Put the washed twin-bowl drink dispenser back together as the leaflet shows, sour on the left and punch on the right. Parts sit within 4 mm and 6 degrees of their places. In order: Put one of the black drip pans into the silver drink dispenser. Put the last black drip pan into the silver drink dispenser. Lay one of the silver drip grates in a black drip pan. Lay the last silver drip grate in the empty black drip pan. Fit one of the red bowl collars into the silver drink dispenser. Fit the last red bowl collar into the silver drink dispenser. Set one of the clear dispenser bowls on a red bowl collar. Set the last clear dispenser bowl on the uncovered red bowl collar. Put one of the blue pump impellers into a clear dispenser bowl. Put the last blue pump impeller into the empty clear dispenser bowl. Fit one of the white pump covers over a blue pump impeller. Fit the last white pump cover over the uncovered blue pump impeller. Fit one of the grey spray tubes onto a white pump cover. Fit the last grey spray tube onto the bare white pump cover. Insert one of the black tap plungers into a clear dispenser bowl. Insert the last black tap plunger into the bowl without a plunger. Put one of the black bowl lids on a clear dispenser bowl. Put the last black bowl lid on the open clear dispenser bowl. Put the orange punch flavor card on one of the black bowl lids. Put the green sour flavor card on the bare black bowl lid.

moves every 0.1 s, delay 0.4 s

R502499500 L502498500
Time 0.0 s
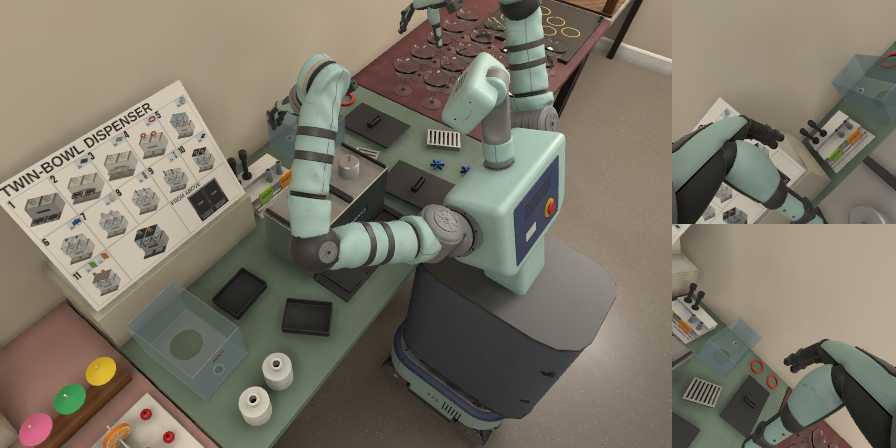C552 R548644497500600500423500564081t513490603i518589604m503590605e611638527 L478665439500600500577500436081t513510603i518411604m503410605e492673372

hold
R500500500499500500500
R499502498498500501500e498502503
R497505497497499501500e498503503
R495507495495499501500e497504504
R493509492492499502500e497505505
R492511488490499502500e497505507
R491514485487499502500e496506508
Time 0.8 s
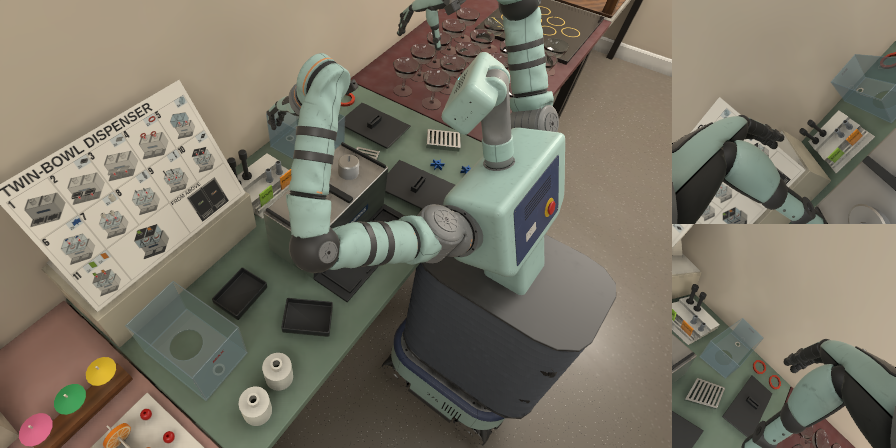C552 R547645496500600498423501564081t513490603i518589604m503590605e611638528 L478665439500600500577500436081t513510603i518411604m503410605e492673372

R491515480482499502500e496507509
R491516475477500502500e496508510
R492516470473502500500e496509510
R494514465468504498500e496509510
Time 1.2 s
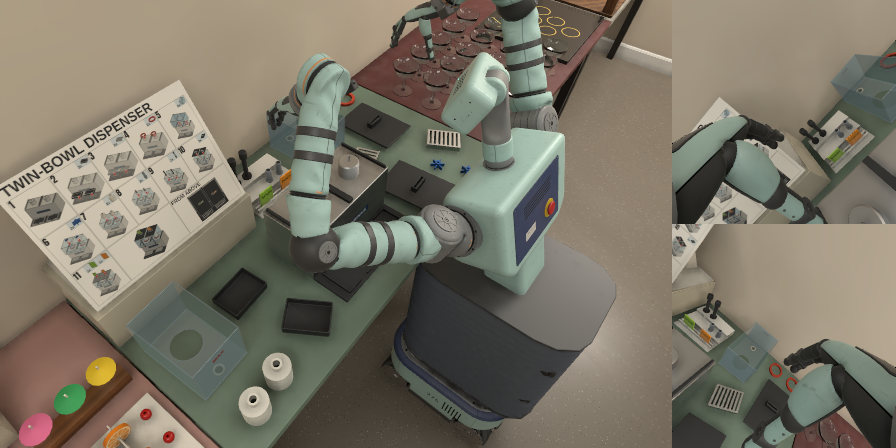C552 R543650492498599485422507562081t513490603i518589604m503590605e610639529 L478665439500600500577500436081t513510603i518411604m503410605e492673372

R496510461462507495500e496510511
R499503458456510491500e497510511
R500494459452513487500e497511512
R500483463448516482500e498511512
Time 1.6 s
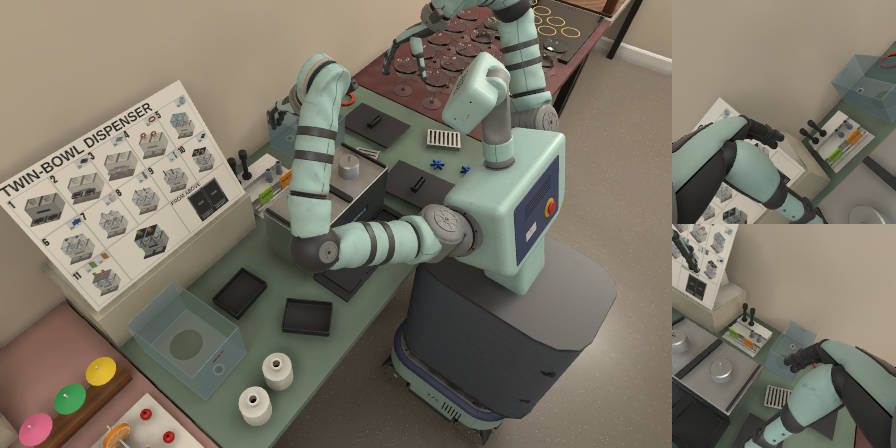C552 R538657478496587451423529557081t513490603i518589604m503590605e609642533 L478665439500600500577500436081t513510603i518411604m503410605e492673372

R499471469444518478500e500511512
R496460479442520474500e502510511
R493450492441521471500e504508510
R489444505439521469500e505507509
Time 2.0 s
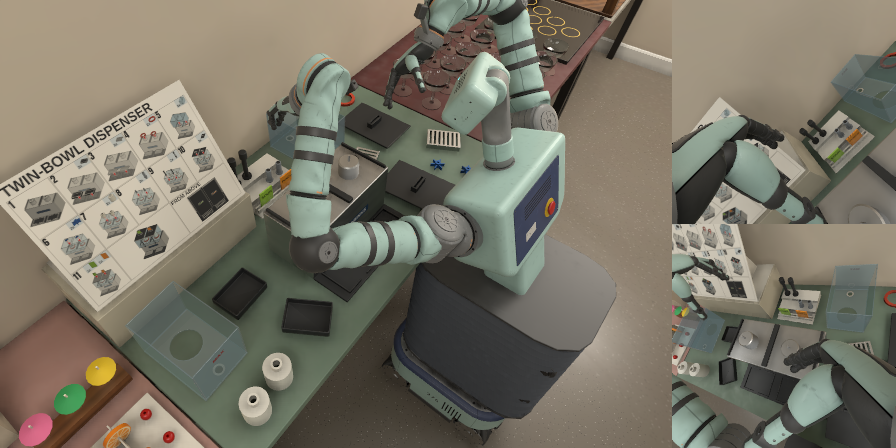C552 R537656458493538408440573534081t513490603i518589604m503590605e608646537 L478665439500600500577500436081t513510603i518411604m503410605e492673371

R486443520438520467500e507506508
R483449533438519466500e508505507
R482460544438519465500
R482475551438518464500
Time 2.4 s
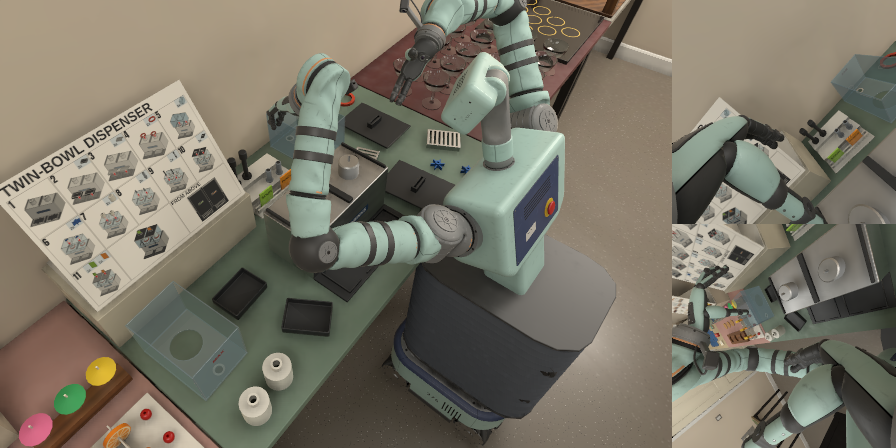C552 R533635451463462415478592469081t513490603i518589604m503590605e609649540 L478665439501600500577500436081t513510603i518411604m503410605e492673372

R484490554439518464500
R488506554441518464500e507504506
R494519551443519466500e506505507
R501530545447519467500e507504505
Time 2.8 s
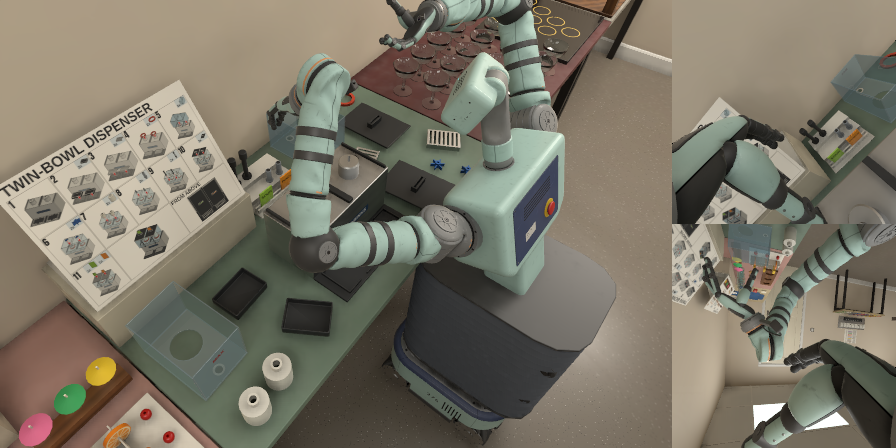C552 R523615469418445484496534406081t513490603i518589604m503590605e614650543 L478665439501600500577500436081t513510603i518411604m503410605e492673372

R508537538451519468500e508503504
R515540531455520469500e508502503
R523540523460520470500e508500501
R528538515466519472500e508500501
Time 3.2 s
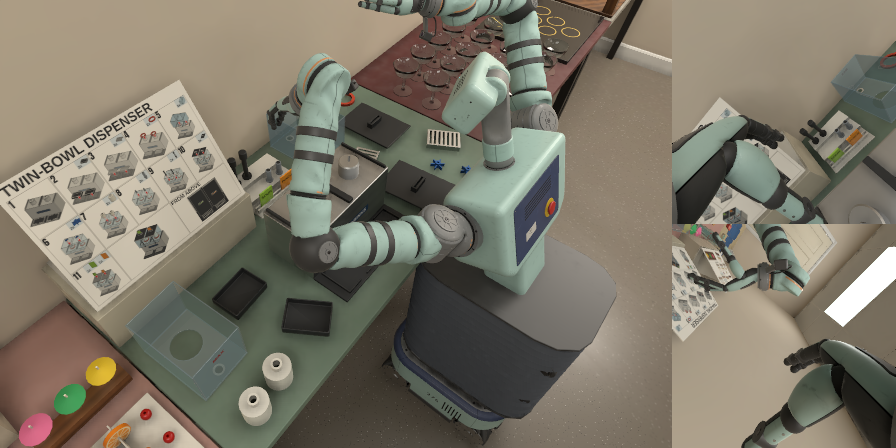C552 R517622494406507534466458416081t513490603i518589604m503590605e618651545 L478665439500600500577500436081t513510603i518411604m503410605e492673371

R532533510471519474500e507501502
R533529506475517476500e505501501
R533524504480515478500e505501501
R533519502484513480500e504500500
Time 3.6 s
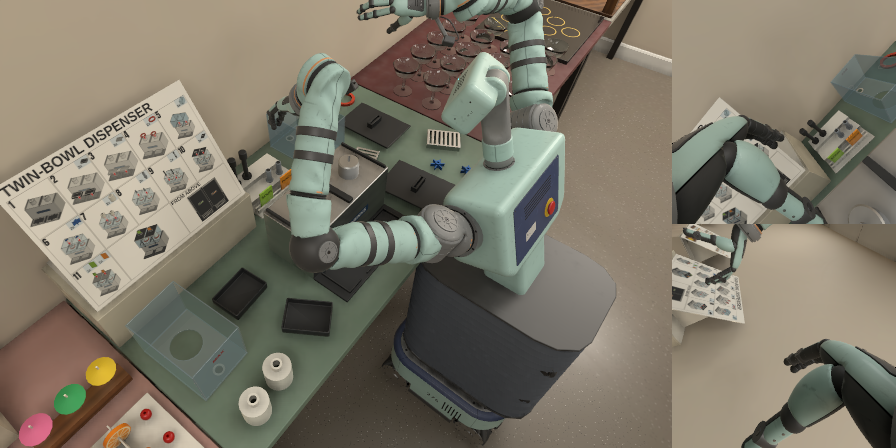C552 R525643506435569532424443467081t513490603i518589604m503590605e622652546 L478665439501600500577500436081t513510603i518411604m503410605e492673372

R531515500487512482500e504500500
R528511499490510485500e503500500
R524508499492508487500e502500501
R521505499494506489500e501500501
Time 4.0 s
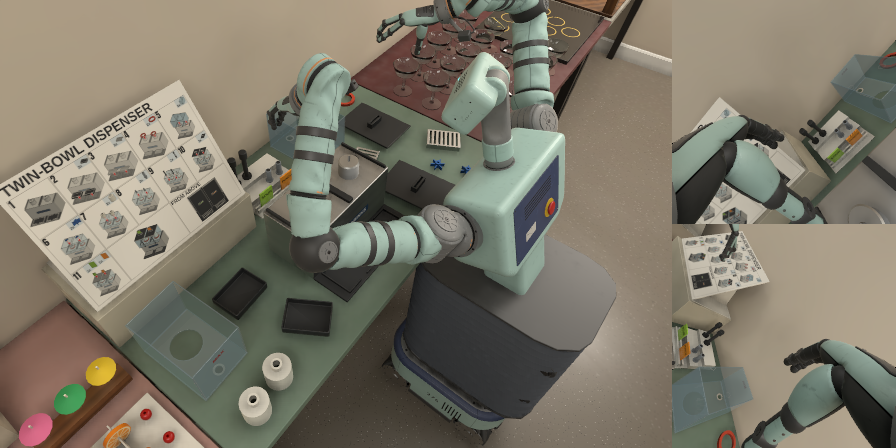C552 R540657509470594515405469505081t513490603i518589604m503590605e626652547 L478665439501600500577500436081t513510603i518411604m503410605e492673372

R517503499496504492500e500501500
R512502499498503494500e500501500
R507501500499502496500e499501500
hold
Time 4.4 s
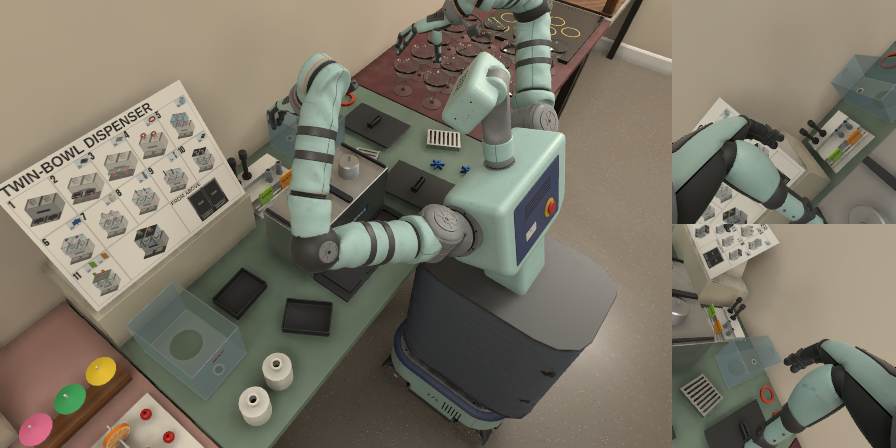C552 R552663508492600503403492522081t513490603i518589604m503590605e628652547 L478665439500600500577500436081t513510603i518411604m503410605e492673371

hold
R502498499
hold
hold
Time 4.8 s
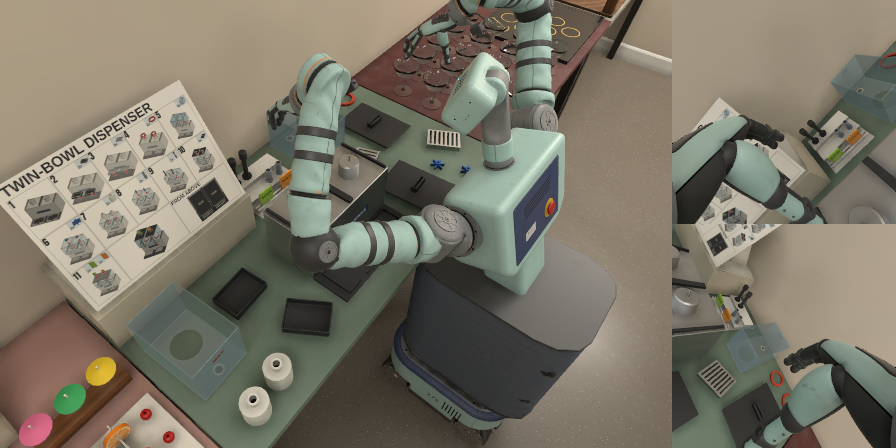C552 R556664508500600500403500526081t513490603i518589604m503590605e629652547 L478665439501600500577500436081t513510603i518411604m503410605e492673372

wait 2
R502497500
hold
R502498499
hold
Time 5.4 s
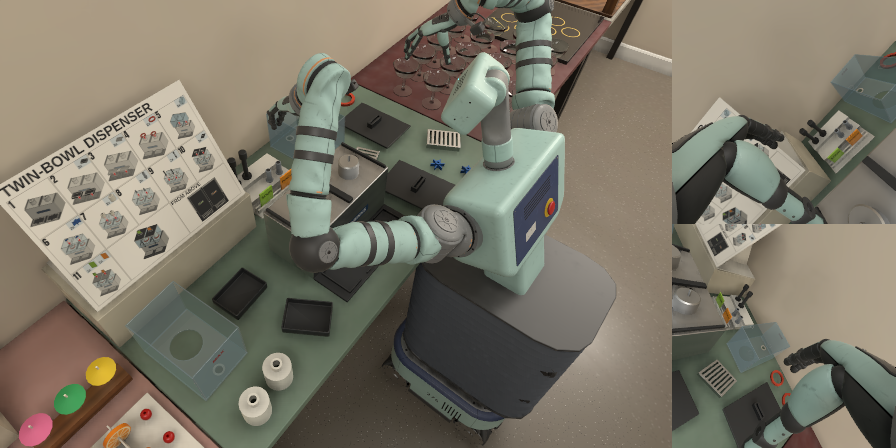C552 R557664508500600500403500526081t513490603i518589604m503590605e629652547 L478665439500600500577500436081t513510603i518411604m503410605e492673372

hold
R502498500 L502497500
R503493499e501495500 L503492499e503493498
R503486498500500501500e503488498 L503486498500500501500e506484494
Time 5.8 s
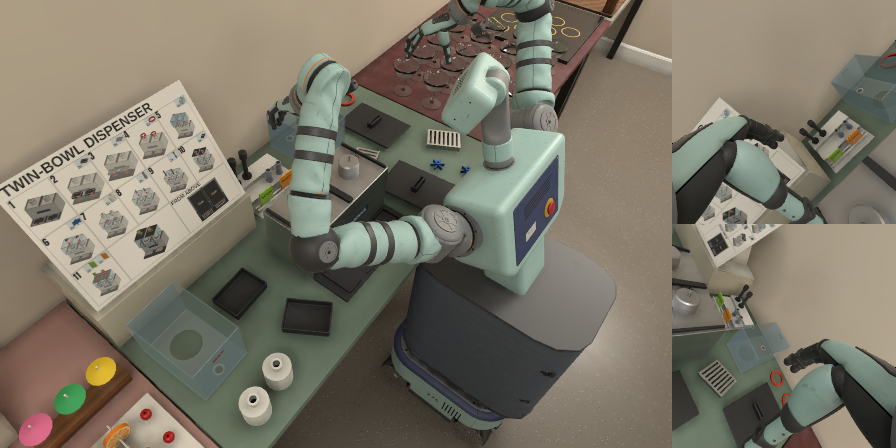C552 R557664508500600500403500526081t513490603i518589604m503590605e629652547 L479665439500600500577500436081t513510603i518411604m503410605e492673372

R504480497e506480496 L504479497501500501500e508477493
R504477497e506477495 L504475497e508474495
R503473499e504476494 L503472499e507472498
R501476501501500500500e503478496 L501476501e505475499
R500478501e504478496 L501478501e505476498
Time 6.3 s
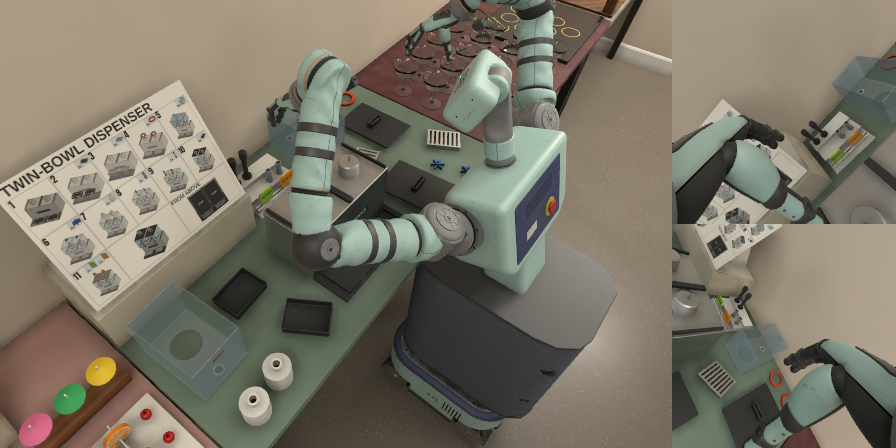C552 R557660507500600500403500526081t513490603i518589604m503590605e630649546 L479662439500600500577500436081t513510603i518411604m503410605e493669370

R500479500e504478496 L501479500e506476497
R501479500e504479496 L501479500e505476497
R502481500e505480497 L502480500e505477497
R502481500e504480497 L501480500e505478498
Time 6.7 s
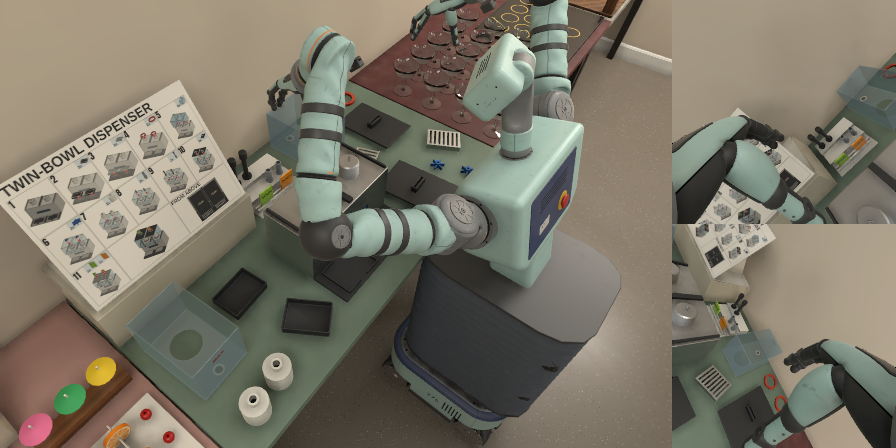C552 R558650507499600501403499526081t513490603i518589604m503590605e633638543 L480651438500600501577501436081t513510603i518411604m503410605e497657368

R501480500e503480497 L501480500e504478499
R500480500e502480497 L501479501e504478499
R500480501e503480497 L500480500e504478499
R500480501e503480497 L500480500e504478499
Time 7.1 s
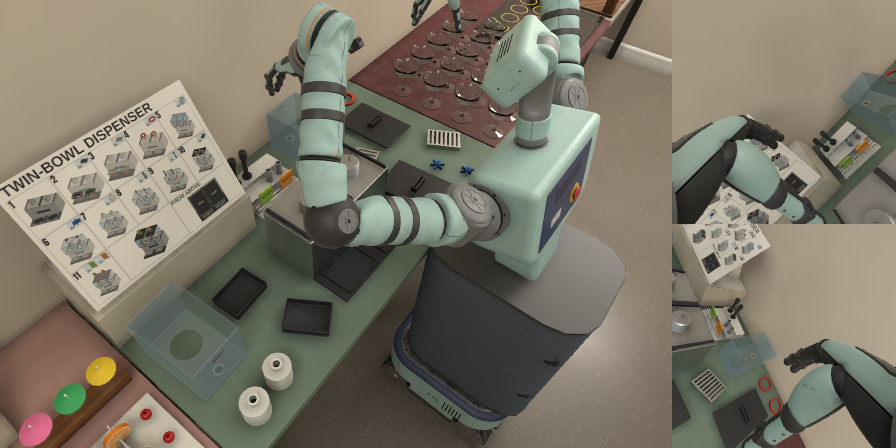C552 R558641507499600501403499526081t513490603i518589604m503590605e635628541 L480642438500600501577501436081t513510603i518411604m503410605e500646367

R501480500e502480497 L501480501e504478499
R501480500499500500500e502480497 L501480501e504478500
R500481501e501481497 L500481501e503478500
R500484502e501482498 L500484501e503480499
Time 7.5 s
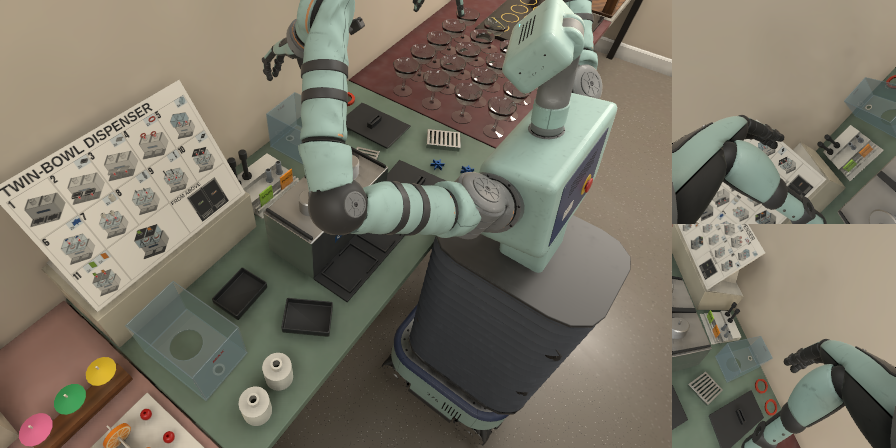C552 R558632507499600501403499526081t513490603i518589604m503590605e637619539 L479633438500600501577501436081t513510603i518411604m503410605e502636366

R500489501e501486500 L500489501499500500500e502484498
R500495501500500500500 L500495501e501491500
hold
hold
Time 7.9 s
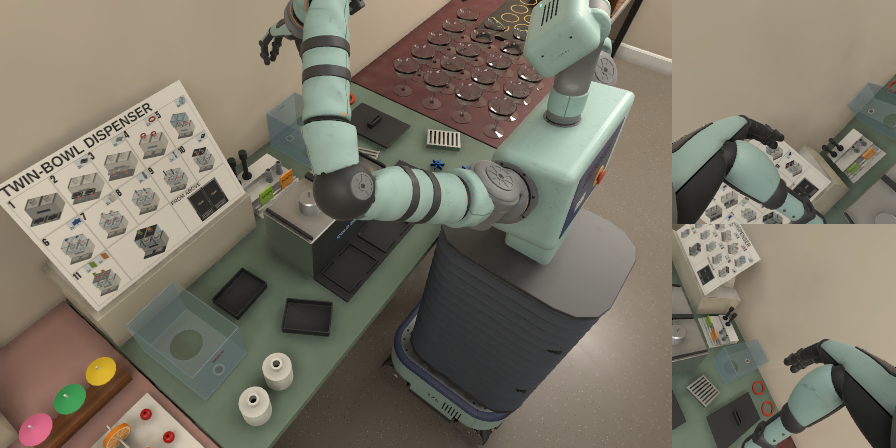C552 R557624507500600500403500526081t513490603i518589604m503590605e638609538 L479625439500600501577501436081t513510603i518411604m503410605e504626365

L501497500
hold
hold
B496503500
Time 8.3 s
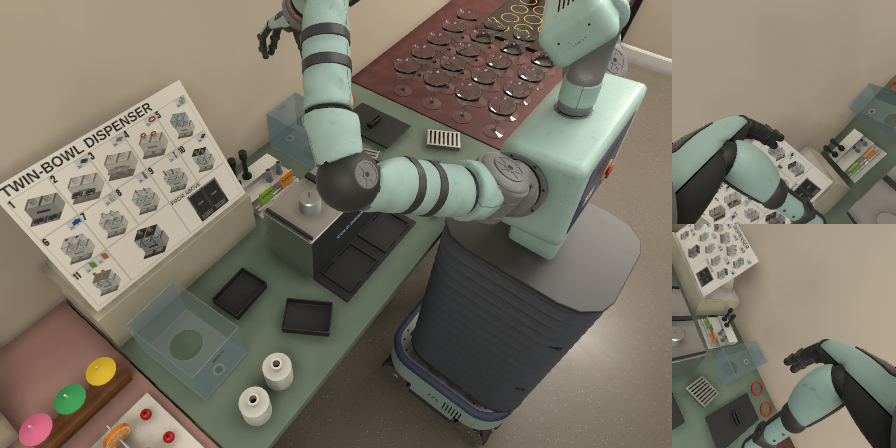C552 R557622508500600500403500526081t513490603i518589604m503590605e638606538 L479623439500600500577500436081t513510603i518411604m503410605e505621364

B488509500
B478517500
L503497492501500500500 B469524500
B461530500
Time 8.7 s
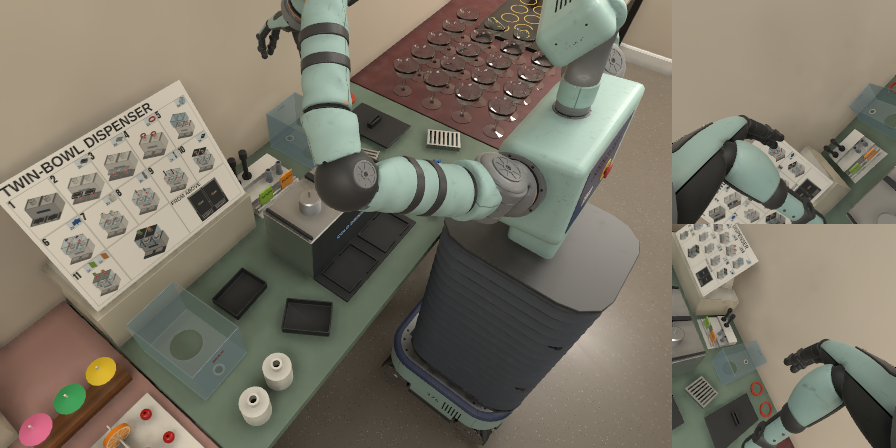C552 R557621508500600500403500526081t513490603i518589604m503590605e639606538 L478623439500600500577500436081t513510603i518411604m503410605e505622364

B455534501
B451537501
B450538500
B452537500
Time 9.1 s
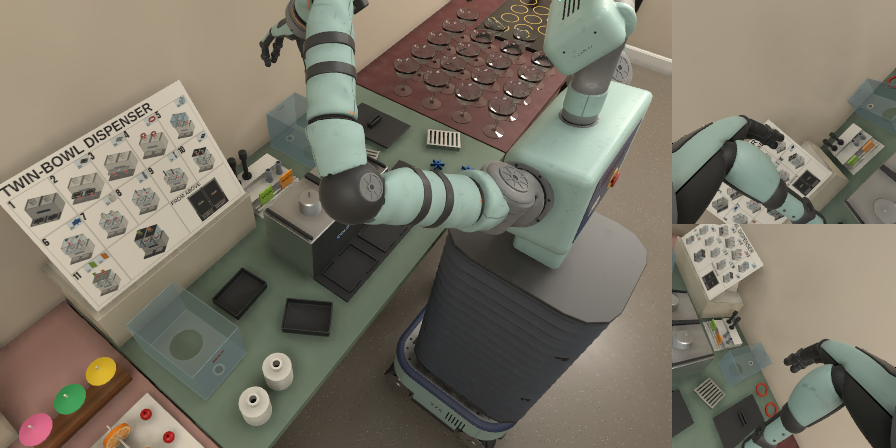C552 R559622499500600499403500526081t513490603i518589604m503590605e641605527 L481623430500600499577499436081t513510603i518411604m503410605e507621353

R500500502 B455534500
B459531500
B466526500
B474520501
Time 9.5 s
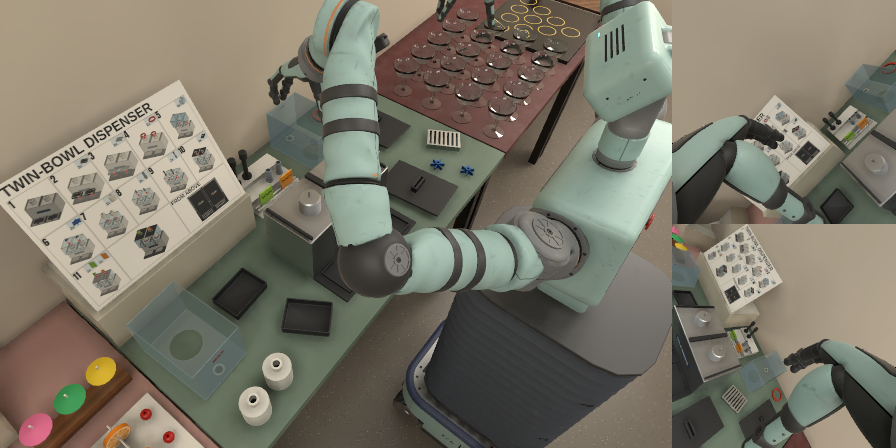C552 R565621470500600500403500526081t513490603i518589604m503590605e647606501 L487623402500600500577500436081t513510603i518411604m503410605e513621327

B484512501
B494505500
hold
hold
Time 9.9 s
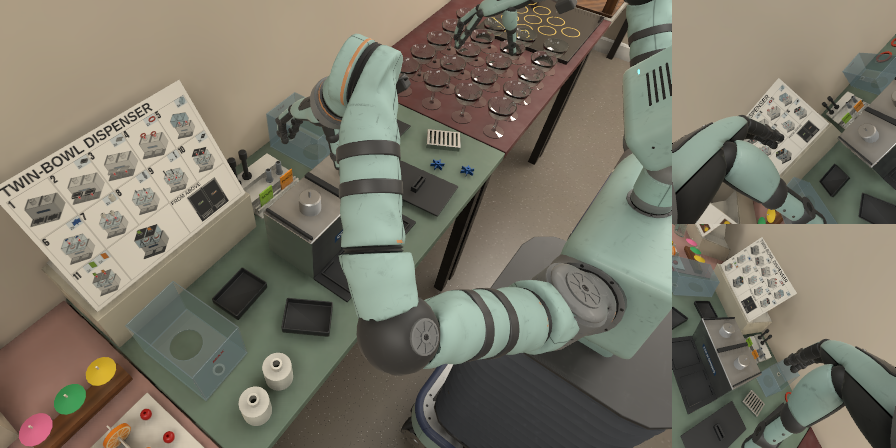C552 R570621447500600500403500526081t513490603i518589604m503590605e652606479 L492623379500600500577500436081t513510603i518411604m503410605e518622305

hold
hold
hold
hold
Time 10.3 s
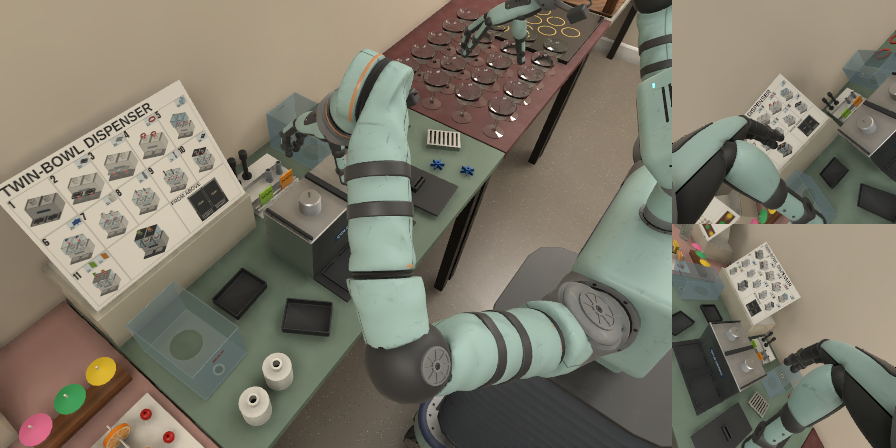C552 R571621443500600500403500526081t513490603i518589604m503590605e653606474 L493623374500600500577500436081t513510603i518411604m503410605e519621300

hold
hold
L498508503t500498501i500502501m500503500
L494519502t500492501i500508501m500508500
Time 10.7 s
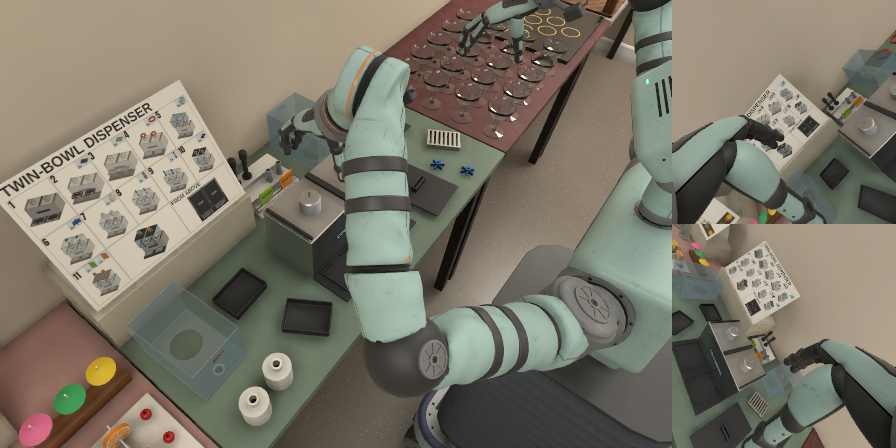C552 R571621443500600500403500526081t513490603i518589604m503590605e653606474 L493623375500600500577500436081t513510603i518411604m503410605e519621300

L490529502t500489501i500511501m500512500
L487538503t500487500i500512500m500512500
L485544504t500489500i500511500m500512500
L484546505501500501500t500488500i500511500m500512500
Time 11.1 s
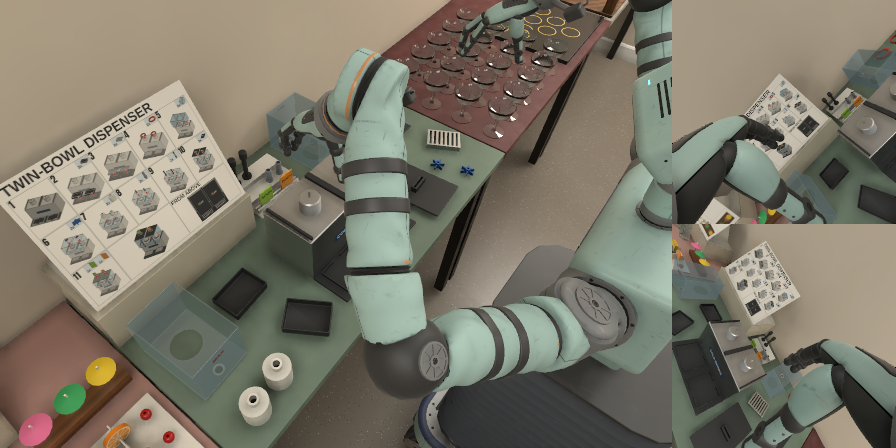C552 R571622444500600500403500526081t513490603i518589604m503590605e653606474 L492625375500600500577500436081t513510603i518411604m503411605e519622299

L484546505502499502500t500486500i500511500m500512500
L485546505502499502500t500487500i500511500m500512500
L485546505502499502500t500489500i500511500m500511500
L485545505502498503500t500498499i500503499m500501499
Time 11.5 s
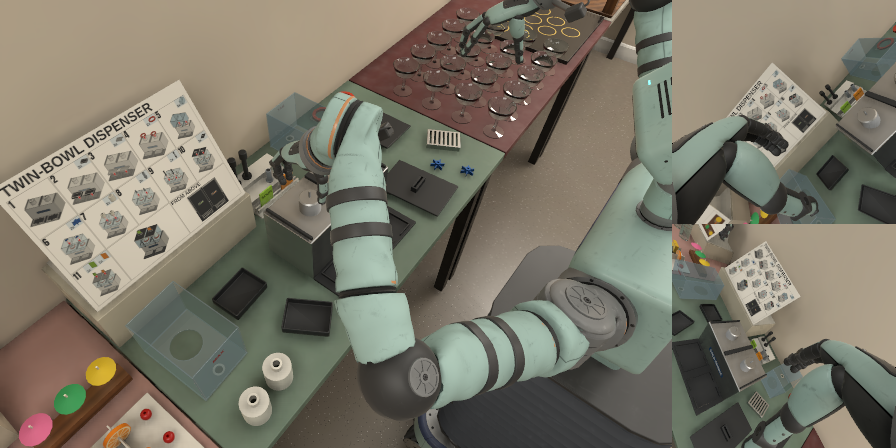C552 R571621443500600500403500526081t513490603i518589604m503590605e653606474 L486641377500600500577500436057t513496604i518426605m503426605e518629296

L485546505502498503500t501487497i500510498m500505499
L484547505503498503500t500498500i500503500m500503500
L484546505503498504500t500493498i500505499m500503499
L484546505503498504500t499503501i500498500m500501500
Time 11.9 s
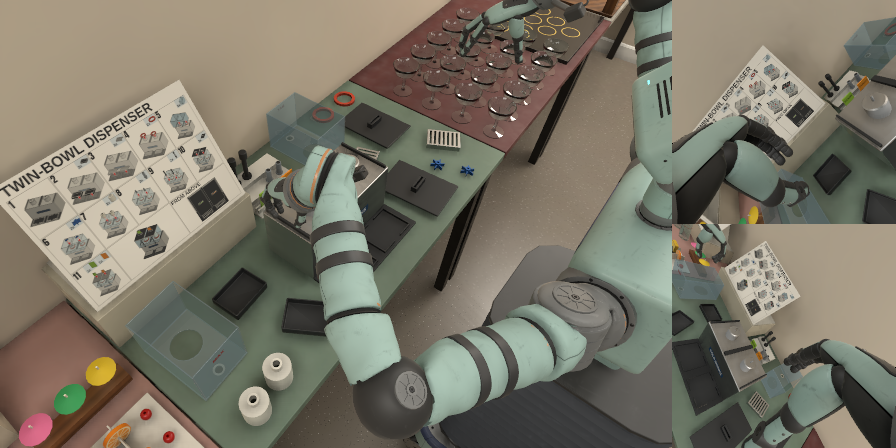C552 R571621443500600500403500526081t513490603i518589604m503590605e653606474 L478663379498600502578503437028t513481605i518440606m504440605e516636293

L484546506503498504500t500496499i500503499m500502499
L485546506502498504500t501488497i500509498m500505499
L484546505502498504500t500501501i500499501m500499501e494523511
L484546505503498503500t499507502i500495502
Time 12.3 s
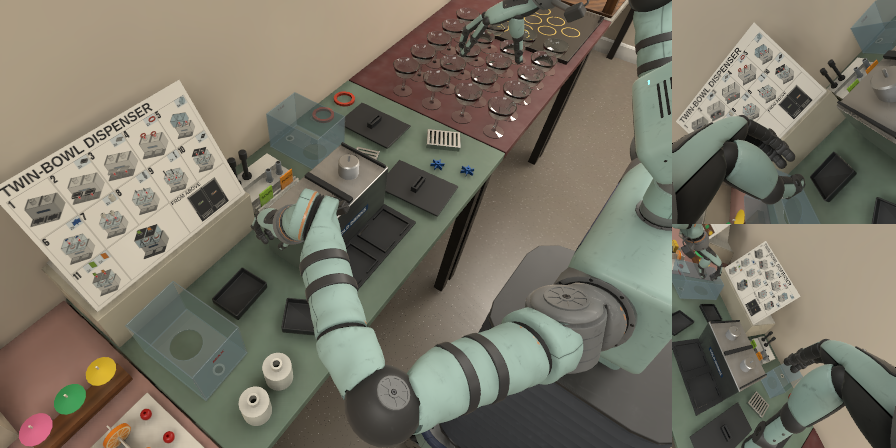C552 R571621443500600500403500526081t513490603i518589604m503590605e653606474 L471684382493600506579509440017t513475603i518446605m504444605e514645294

L484546505502499503500t499509502m500497501
L484545505502498504500
L485543505502498503500
L486539505502499503500
